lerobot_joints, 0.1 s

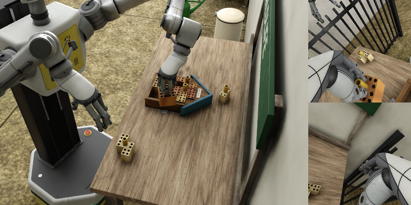R joints 88 77 -43 114 -94 97 -123, 515 -225 311, 0 0 -100, 100 0 0, 104, tips 9 -10 133, 25 112 135, 7 113 135, -11 113 131. L joints 97 71 -81 117 128 -53 -35, 550 131 170, 1 -1 -100, 4 100 -1, 11, tips 16 -35 135, 26 -63 136, 7 -63 135, -11 -40 67. Torso joints 618. Camera 1049 -650 994, -42 58 -70, 82 58 -1
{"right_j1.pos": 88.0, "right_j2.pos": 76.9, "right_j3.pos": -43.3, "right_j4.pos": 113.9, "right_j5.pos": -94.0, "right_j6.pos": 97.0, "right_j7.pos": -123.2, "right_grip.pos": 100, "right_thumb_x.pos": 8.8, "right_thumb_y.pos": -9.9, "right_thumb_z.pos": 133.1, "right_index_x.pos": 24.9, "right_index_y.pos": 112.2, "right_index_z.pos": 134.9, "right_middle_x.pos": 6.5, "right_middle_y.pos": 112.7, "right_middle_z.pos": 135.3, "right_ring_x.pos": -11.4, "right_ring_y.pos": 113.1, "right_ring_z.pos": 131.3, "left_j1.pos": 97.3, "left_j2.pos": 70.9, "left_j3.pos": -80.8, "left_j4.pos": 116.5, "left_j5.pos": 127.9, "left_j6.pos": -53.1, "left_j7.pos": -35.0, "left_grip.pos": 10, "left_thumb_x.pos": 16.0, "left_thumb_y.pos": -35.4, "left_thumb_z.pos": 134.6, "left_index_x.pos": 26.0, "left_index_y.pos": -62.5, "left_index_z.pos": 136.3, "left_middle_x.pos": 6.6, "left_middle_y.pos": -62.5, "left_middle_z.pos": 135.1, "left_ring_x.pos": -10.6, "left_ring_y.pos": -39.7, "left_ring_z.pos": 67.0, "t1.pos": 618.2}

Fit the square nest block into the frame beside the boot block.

{"right_j1.pos": 88.0, "right_j2.pos": 76.8, "right_j3.pos": -43.4, "right_j4.pos": 113.9, "right_j5.pos": -94.1, "right_j6.pos": 97.1, "right_j7.pos": -123.2, "right_grip.pos": 100, "right_thumb_x.pos": 8.8, "right_thumb_y.pos": -9.9, "right_thumb_z.pos": 133.1, "right_index_x.pos": 24.9, "right_index_y.pos": 112.2, "right_index_z.pos": 134.9, "right_middle_x.pos": 6.5, "right_middle_y.pos": 112.7, "right_middle_z.pos": 135.4, "right_ring_x.pos": -11.4, "right_ring_y.pos": 113.0, "right_ring_z.pos": 131.4, "left_j1.pos": 94.4, "left_j2.pos": 74.8, "left_j3.pos": -77.0, "left_j4.pos": 119.1, "left_j5.pos": 133.4, "left_j6.pos": -59.2, "left_j7.pos": -44.9, "left_grip.pos": 0, "left_thumb_x.pos": 16.8, "left_thumb_y.pos": -46.9, "left_thumb_z.pos": 131.3, "left_index_x.pos": 24.4, "left_index_y.pos": -55.6, "left_index_z.pos": 134.0, "left_middle_x.pos": 6.3, "left_middle_y.pos": -60.4, "left_middle_z.pos": 133.8, "left_ring_x.pos": -10.6, "left_ring_y.pos": -39.6, "left_ring_z.pos": 67.0, "t1.pos": 618.3}
